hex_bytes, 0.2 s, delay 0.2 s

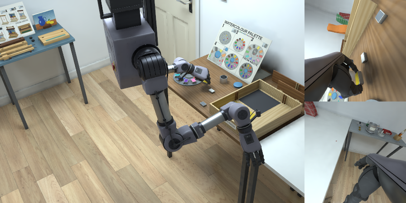R 371 1178 1104, 18 94 29, 25 24 -94, 96, tips 15 -12 123, 26 105 124, 5 106 125, -16 106 122, -40 102 103. L 238 1266 1812, 41 80 44, -82 12 55, 19, tips 14 -22 124, 22 -68 126, 5 -44 69, -11 -40 61, -27 -37 56. Base. Camera 1307, -5 61 79, 100 8 0

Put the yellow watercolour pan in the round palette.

80080080080080080000080080080080080080080080080080080080080080080074688682C6F67BE67CF5C8008008008008008008008007E67FF7F37F78007F37F3800800800
